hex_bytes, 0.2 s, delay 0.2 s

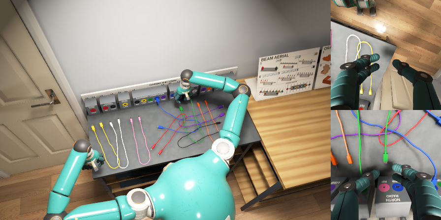R 129 1284 871, -4 100 1, -96 -3 -29, 25, tips 0 -22 145, 12 21 146, -12 21 146. L -335 1237 430, 0 100 1, -85 1 -53, 27, tips 0 23 146, 12 -21 147, -12 -21 147. Base. Camera 1384, 2 85 53, 100 -2 0

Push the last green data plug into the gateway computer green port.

8137F29618087FC7EACB8800800800800800800800800800800800800800800800C9A800800800800800800800800800800800800
